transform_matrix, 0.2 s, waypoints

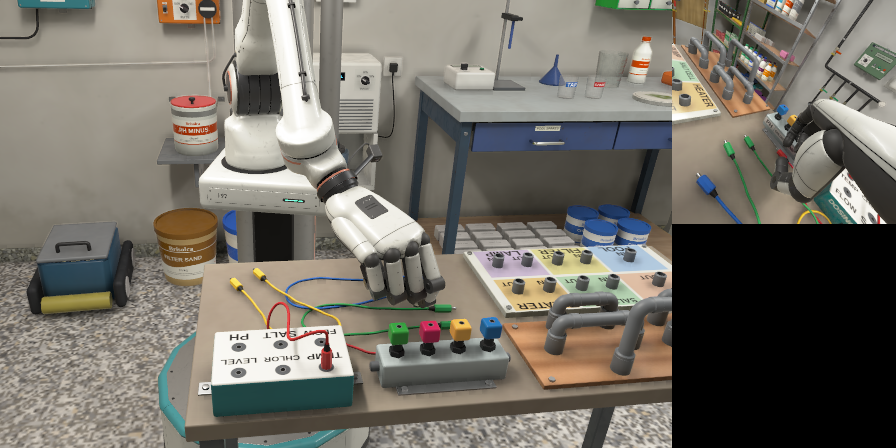R 600 345 58, 6 25 -97, 71 67 22, 10, tips 24 44 155, 25 89 157, 9 62 105, -14 57 93, -30 55 85. Base. Camera 1348 288 547, -90 -7 -43, -9 100 3
matrix: -0.697 0.714 0.062 0.600 0.704 0.666 0.247 0.345 0.135 0.216 -0.967 0.058; gripper: 0.010; thumb: 0.024 0.044 0.155; index: 0.025 0.089 0.157; middle: 0.009 0.062 0.105; ring: -0.014 0.057 0.093; little: -0.030 0.055 0.085
base: 0.000 0.000 0.000

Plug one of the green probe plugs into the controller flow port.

matrix: -0.625 0.779 -0.049 0.588 0.735 0.608 0.299 0.362 0.263 0.151 -0.953 0.047; index: 0.024 0.089 0.157
